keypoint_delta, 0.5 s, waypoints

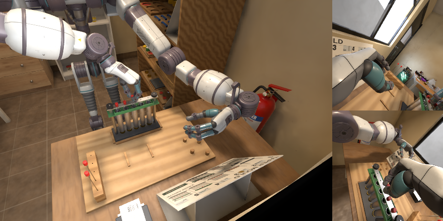R -137 541 636, 4 100 0, 93 -3 -36, 3, tips 21 45 153, 33 66 155, 9 71 155. L 113 531 461, -92 35 15, 21 13 97, 42, tips 22 -27 153, 30 -89 155, 6 -89 154. Base. Camera 807, 3 71 71, 100 -4 0

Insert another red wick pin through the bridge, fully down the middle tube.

R501521500502500499493501503t501504499i500499500m500496498 L500500500500500501500500501t500500500i500501500m500499501 B500500500
